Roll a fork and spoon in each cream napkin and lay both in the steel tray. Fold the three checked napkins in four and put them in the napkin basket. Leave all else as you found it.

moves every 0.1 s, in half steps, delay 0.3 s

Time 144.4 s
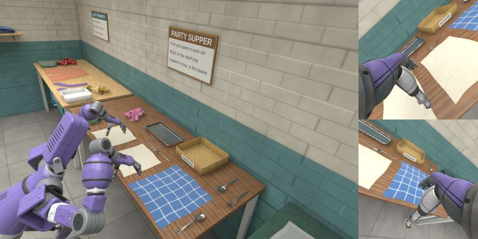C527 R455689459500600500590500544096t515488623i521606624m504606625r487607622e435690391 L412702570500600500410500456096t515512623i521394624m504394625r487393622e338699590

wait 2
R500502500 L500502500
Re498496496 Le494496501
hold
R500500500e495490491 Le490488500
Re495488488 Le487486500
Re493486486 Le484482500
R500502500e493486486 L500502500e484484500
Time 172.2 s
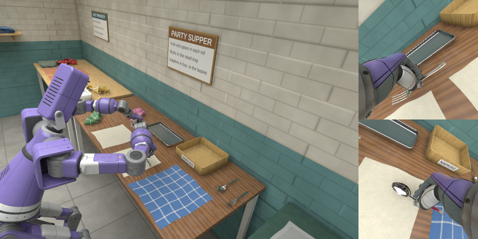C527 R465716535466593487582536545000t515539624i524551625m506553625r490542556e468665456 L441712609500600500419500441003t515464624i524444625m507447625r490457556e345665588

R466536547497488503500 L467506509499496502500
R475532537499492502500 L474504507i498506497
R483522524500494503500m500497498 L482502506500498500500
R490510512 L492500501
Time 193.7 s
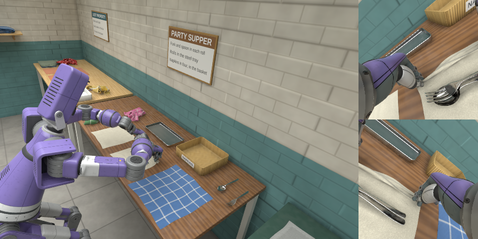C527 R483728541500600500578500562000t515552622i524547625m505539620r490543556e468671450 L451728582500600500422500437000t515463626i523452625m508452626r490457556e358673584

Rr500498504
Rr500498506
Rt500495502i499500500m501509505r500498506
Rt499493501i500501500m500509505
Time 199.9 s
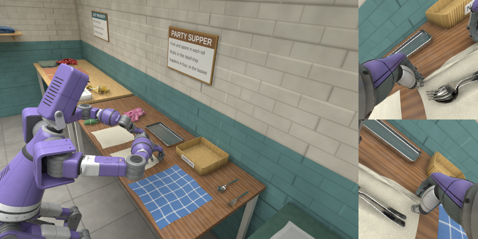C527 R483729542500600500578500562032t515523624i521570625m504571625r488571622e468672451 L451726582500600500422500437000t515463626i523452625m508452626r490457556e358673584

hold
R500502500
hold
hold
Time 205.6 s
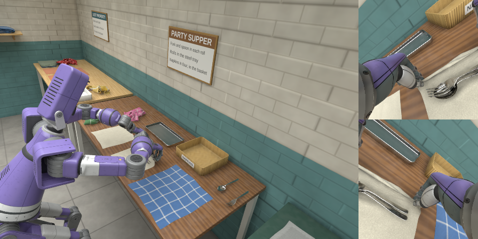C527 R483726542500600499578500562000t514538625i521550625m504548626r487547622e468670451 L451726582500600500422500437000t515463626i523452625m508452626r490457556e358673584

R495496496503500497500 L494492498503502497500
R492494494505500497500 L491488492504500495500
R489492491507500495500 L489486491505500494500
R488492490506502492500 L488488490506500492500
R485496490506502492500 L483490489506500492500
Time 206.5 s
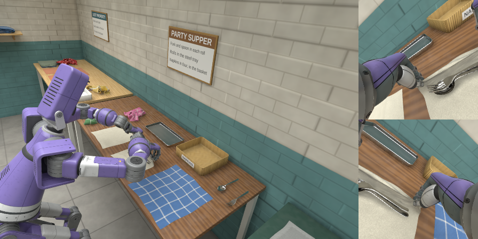C527 R479724539507600506578491561000t514538625i521550625m504548626r487547622e469671446 L447722579507600506422509438000t515463626i523452625m508452626r490457556e352673586

R481502485509500489500 L479500485508500491500
R480502484509500489500 L480500484508500491500
R480502484509500489500 L481502485509500489500
R480502484508500491500 L481504485509500489500e483506502
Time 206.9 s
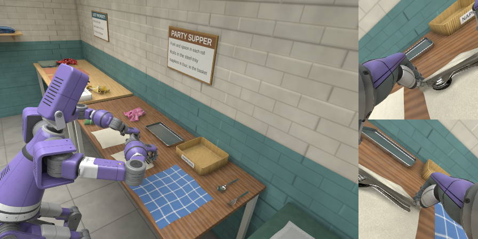C527 R476724536515598512577481561000t514538626i521550625m504548626r487547622e469673442 L444722577515598512423519439000t515463626i523452625m508452626r490457556e347675586

R481504485509500489500e501496493 L480504486509500489500
R478506489509498489500e504476501 L481504485509500489500
R465508502509496492500e508428535 L483508486508500491500
R471510497507498495500e502372567 L486508489506500492500
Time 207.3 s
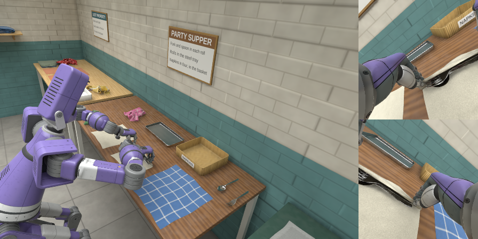C527 R472724533522596518575471559000t514538626i521550625m504548626r487547622e469675439 L440722574522596518425528440000t515463626i523452625m508452626r490457556e344676587

R489510488505500494500e487344585 L486508491506500492500
R495510481504502493500e460346606 L486510489506500492500
R504506480502504491500e446376603 L488510490505500494500
R506500487e460434565 L492508494504500495500
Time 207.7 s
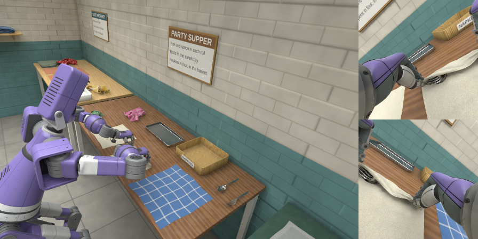C527 R467726533528593525572463558000t514538626i521550625m504548626r487547622e469653450 L437723571528593523427537442000t515463626i523452625m508452626r490457556e341679586

R502504491498504499500e480480530 L495508496
L500500497501500498500
hold
hold
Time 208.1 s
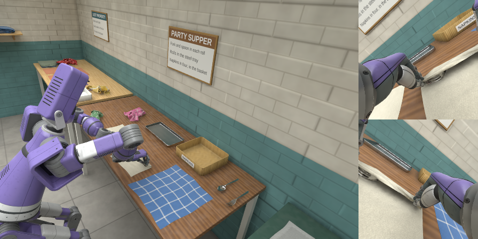C527 R467726530533591526571458556000t514538626i521550625m504548626r487547622e461636464 L435725570532591526429542444000t515463626i523452625m508452626r490457556e339681586

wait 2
R500502497 L498502499499500502500
R498504496497498503500 L495502496496500505500
R496504492495498506500e505500484 L494502495495500506500
R496502492494498508500e508502478 L492502494494500508500
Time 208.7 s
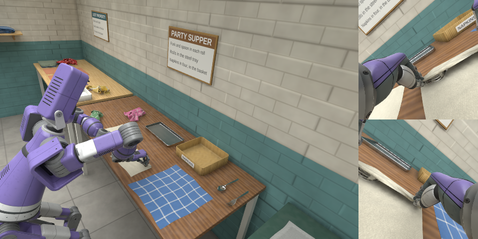C527 R467727530533591526572458556000t514538626i521550625m504548626r487547622e461636465 L435725569533591526429542444000t515463626i523452625m508452626r490457556e339681586

R495502493494500508500e509502479 L491502492492500509500
R494502495492500509500e507500482 L491502492491500511500
R494506495491500511500e508500481 L491506495491500511500
R494506495491498511500e507502482 L491510495491500511500
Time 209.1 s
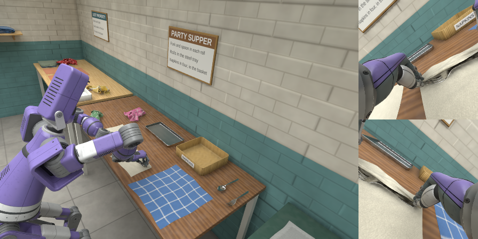C527 R466727528529593523573463558000t514538626i521550625m504548626r487547622e463636461 L433726568528593523427536442000t515463626i523452625m508452626r490457556e339680586

R494504495491500511500e507500482 L493508496491500511500
R497506495492500509500e506508487 L494510495492500509500
R497506497495500506500 L495508496495500506500
R500504497496500505500e507506485 L497506497496500505500
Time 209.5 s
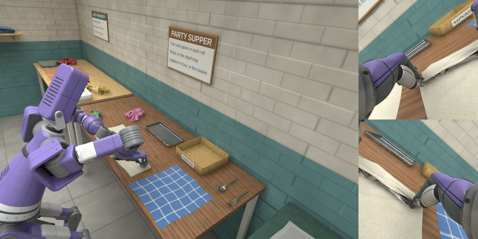C527 R464728527521596517575472560000t514538626i521550625m504548626r487547622e464636458 L431727566521596516425527440000t515463626i523452625m508452626r490457556e340679586

hold
hold
R500498500
hold
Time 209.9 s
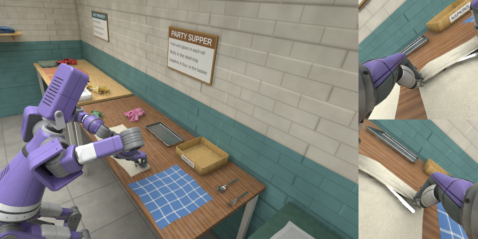C527 R463730526517598513576479561000t514538626i521550625m504548626r487547622e465638455 L430729565517598513423521439000t515463626i523452625m508452626r490457556e340679586

R500500500 L500498500
R502494501e502500494 L502492501500500503500
R503486503499500502500e505500484 L503486503
R506480505497500503500e505502481 L506478505497500503500
R509476508496500505500e506502477 L508476509497500503500
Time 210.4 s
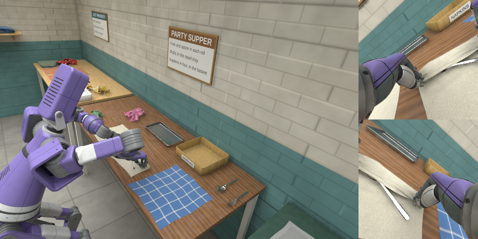C527 R463729526517598513576479561000t514538625i521550625m504548626r487547622e465638455 L430728565516598513423521439000t515463626i523452625m508452626r490457556e340678587

R514474511495500506500e506504477 L514476514496500505500
R517478514495500506500e506508479 L519480515496500505500
R522482518496500505500e507510482 L523482516495500506500
R525484520496500505500e505512491 L525484520495500506500
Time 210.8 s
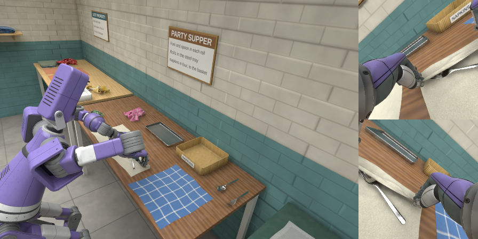C527 R465725527514598511577482562000t514538625i521550625m504548626r487547622e466638451 L432724567514598512423518439000t515463626i523452625m508452626r490457556e342675587

R529486521495500506500e505516494 L528486523495500506500
R531488522495500506500e503512500 L529490524496500505500
R529494524495500506500e498502512 L529496524496500505500
R529498524495500506500 L529498524495500506500
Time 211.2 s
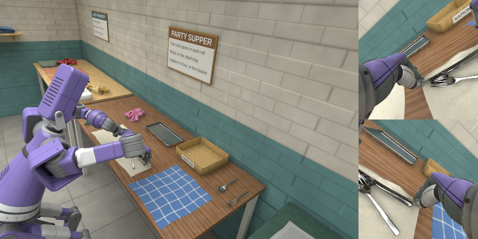C527 R469721531510599508577487562000t514538625i521550625m504548626r487547622e467641448 L436720571510599508422512438000t515463626i523452625m508452626r490457556e345672587

R529498524496500505500 L529500524495500506500
R531500522498500506500 L529504524496500505500
R529500524496500505500 L529504524496500505500
R529502524496500505500 L529506524496500505500
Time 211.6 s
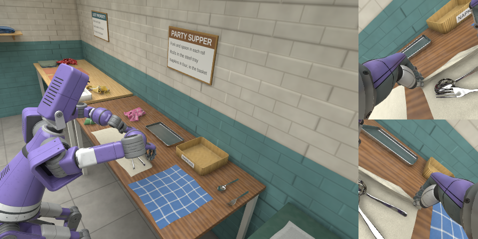C527 R475720536505600504578493562000t514538625i521550625m504548626r487547622e467641451 L442719575505600504422507438000t515463626i523452625m508452626r490457556e350671586

R526502522496500505500 L526508522496500505500
R526504519496500505500 L525510520497500503500
R521512515 L520516516499500502500
R517520514 L517524514
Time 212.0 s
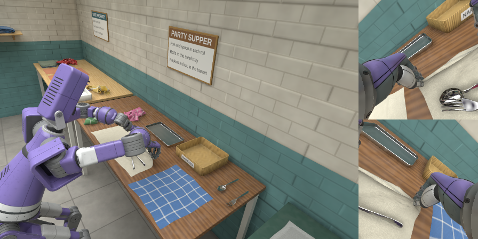C527 R481720541501600501578498562000t514538625i521550625m504548626r487547622e466642455 L448721580501600501422502438000t515463626i523452625m508452626r490457556e356671585

R509526508 L510528510
R502528501 L503528503e504506498
R494526495 L497522497
R489522491 L494516495
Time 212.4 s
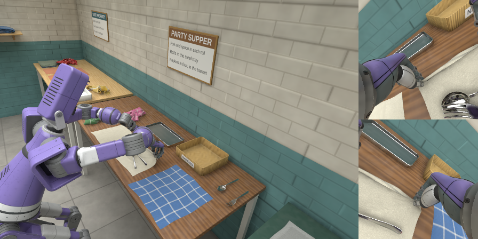C527 R485723544500600500578500562000t514538625i521550625m504548626r487547622e466645459 L452724583500600500422500438000t515463626i523452625m508452626r490457556e359673583

R488518490 L494512495
R489514491 L494508495
hold
L497502500
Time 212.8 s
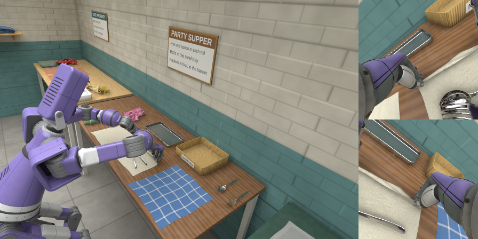C527 R484728543500600500578500563000t514538625i521550625m504548626r487547622e466648458 L452729583500600500422500438000t515463626i523452625m508452626r490457556e358674583

hold
hold
hold
R501504498 L500504500
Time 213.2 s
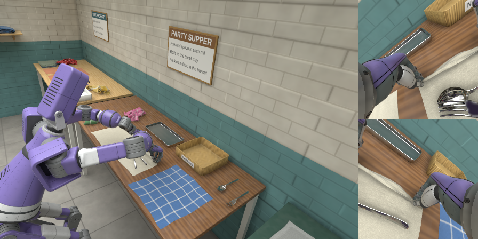C527 R483730542500600500578500562000t514538625i521550625m504548626r487547622e466648458 L451730583500600500422500438000t515463626i523452625m508452626r490457556e358675583

R503506500e499498504 L500506500
R503508500 L501508498
R502506501 L500508500
R501506498 L500506500
hold
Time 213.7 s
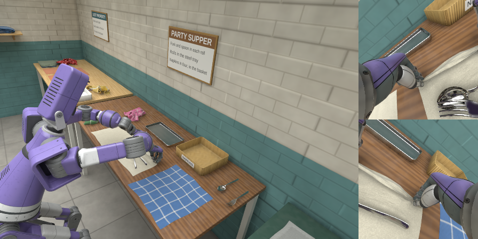C527 R483730542500600500578500562000t514538625i521550625m504548626r487547622e466648459 L451730582500600500422500438000t515463626i523452625m508452626r490457556e358675583

hold
R500504500
Rt503526490m501493496 Lt502473490m497511494
R502504501t502515494i500496498m500501498r499507501 L503502503t501483494i500502499m498502497r500501502
R503504503t501494499i501516502m500514500r499521502 L505502504t500503498i501487502m500484500r500501505
R505504504t501478499i500524500m500528499r499528500 L506502505t500517499i502477501m500476500r500503507
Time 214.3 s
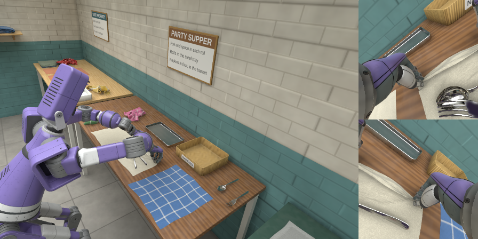C527 R483731542500600500578500562000t514538625i521550625m504548626r487547622e466648459 L451731582500600500422500438000t515463626i523452625m507452626r490457556e358675583

R505502504t500474500i500523500m500525500r500519499 L506500505t500521499i501474500m500480500r500502507
R505504504t500482500i499522498m500516500r501508498 L505502504499500502500t500516500i500478498m499486500r500501505
R506502505t500494500i500516498r501506499 L505502504t500506500i499484497r500500503
R505502504i500511498m500502500 L505500504i499490497
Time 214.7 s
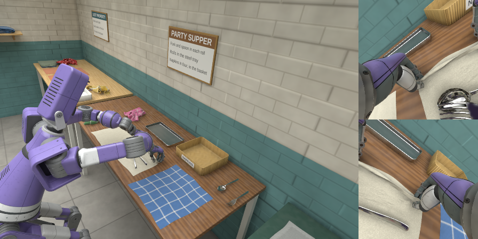C527 R484731542500600500578500562035t515522625i521570626m504573625r486573622e466649459 L452731583500600500422500438028t515476625i524434626m507431625r490460563e359675583

R505502504i501500500m500502500 L505500504i500499500
R505502504i500494501 L506500505i500504502
R505502504m500502500 L506502505i500506502
R505502504 L505502504
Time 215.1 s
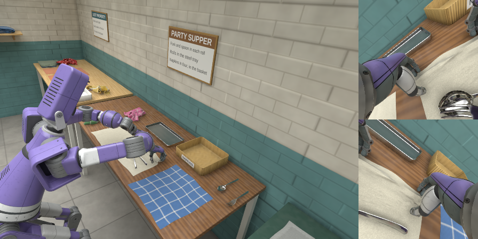C527 R485731543500600500578500562051t515515625i521585624m504577625r487579622e466649460 L453731584500600500422499438045t515482625i523419623m506425625r490460566e360675583

R505502504 L505502504
R506502505 L505502504
R506502505t500501499 L505502504i501500500m501499500
R505504504 L506502502
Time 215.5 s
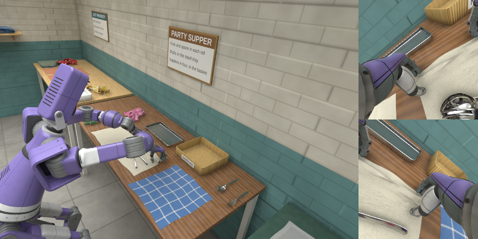C527 R486731544500600500578500562049t515514625i521579625m504579625r487579621e466649461 L454731585500600500422500438042t515482625i523425625m506425625r490460566e360676582

R505504504 L507502504
Rt500501500
R502502501500502500500m501501501
Ri500500501 Lm499499500
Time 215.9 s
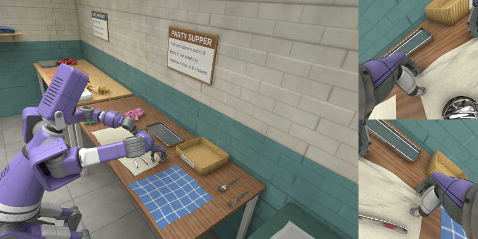C527 R487731545500600500578500562048t515515624i521579625m504578625r487579621e466650461 L455731585500600500422500438042t515482625i524425625m507425625r490460566e361676582

R499502502500500500500 Li500499500
R499500502m500502501 L499500502
R499492502 L499490502502498501500
R499480502t500499500 L499478502
R497464500m499500500 L499464502
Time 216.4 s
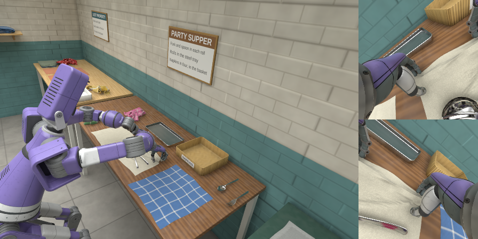C527 R487731545500600500579500562048t515516624i521578626m505578625r487579621e466650461 L455731586500600500422500438042t515482625i524425625m506424625r490460566e361676582

R497458497 L495458506500502500500m500501500
R494460495500504500500m500499499 L492460509500508500500e487472510
R489468488500508500500 L490468510500516500500e481476510
R478472479500510500500 L485472516500522500500
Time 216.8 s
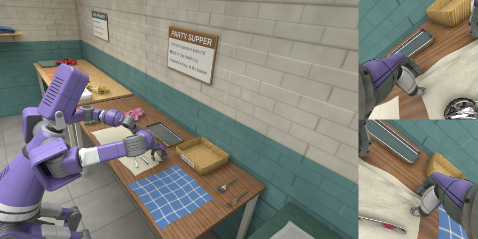C527 R487726545500600500578500562049t515515624i521579626m504579626r487579621e466646460 L455726586499600500422500437043t515482625i524425625m506424625r490460566e361673583

R468476469500512500500 L479476519500524500500
R464482465500512500500 L477482522500522500500
R462488464499510502500 L478486521500518500500
R470494470499508502500e499482486 L482494516500514500500
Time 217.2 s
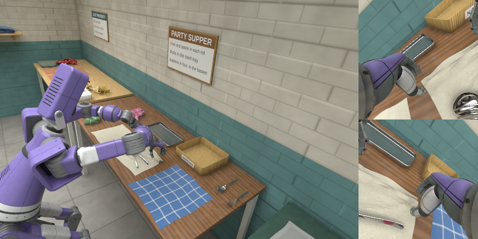C527 R483720542500600500582500558048t515515624i521579626m504578625r487579621e466642457 L452719589499600501415500447042t515482625i524425625m506425625r490460566e356669585

R479498478 L487498513500510500500
R489500488 L491500508
R495500496500502500500 L497500503
hold
